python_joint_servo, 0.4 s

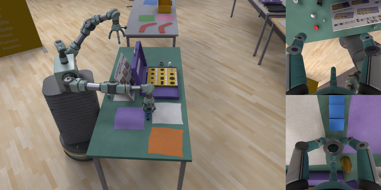R joints 94 31 -115 27 -99 100 12, 643 -444 23, -1 0 -100, -65 76 0, 46, tips 0 -32 147, 26 15 146, -26 15 146. L joints 138 16 -119 51 -102 142 -115, 526 177 411, 0 0 -100, 0 -100 0, 142, tips 0 82 147, 71 -41 147, -71 -41 147. Torso joints 253. Base. Camera 280 -1727 1354, 18 73 -66, 96 -27 -4
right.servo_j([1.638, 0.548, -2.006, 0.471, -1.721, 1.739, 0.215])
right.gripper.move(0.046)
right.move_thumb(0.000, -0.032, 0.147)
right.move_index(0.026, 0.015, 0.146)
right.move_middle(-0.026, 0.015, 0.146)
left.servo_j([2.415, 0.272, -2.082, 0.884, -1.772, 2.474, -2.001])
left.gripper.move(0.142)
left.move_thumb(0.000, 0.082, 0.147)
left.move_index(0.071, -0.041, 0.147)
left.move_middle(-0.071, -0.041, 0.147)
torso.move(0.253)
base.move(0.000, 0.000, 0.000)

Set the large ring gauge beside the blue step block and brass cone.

right.servo_j([1.635, 0.542, -2.007, 0.453, -1.719, 1.744, 0.201])
right.gripper.move(0.036)
right.move_thumb(0.000, -0.030, 0.146)
right.move_index(0.025, 0.014, 0.146)
right.move_middle(-0.024, 0.014, 0.146)
